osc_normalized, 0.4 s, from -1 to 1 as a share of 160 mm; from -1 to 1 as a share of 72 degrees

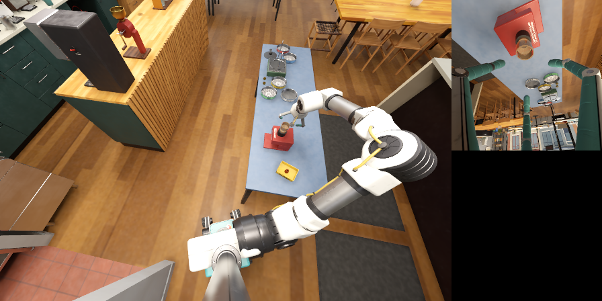R 570 -537 354, 42 -26 -87, 89 34 32, 100, tips 0 -56 200, 49 28 199, -48 28 199. Base. Camera 57 -24 1087, 46 -10 -88, -21 -98 0

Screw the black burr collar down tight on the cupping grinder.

[-0.012, 0.009, 0.004, -0.015, -0.021, -0.002, -0.14, 0.000, 0.000, 0.000, 0.000, 0.000, 0.000, 0.000, 0.000, 0.000, 0.000, 0.000, 0.000]
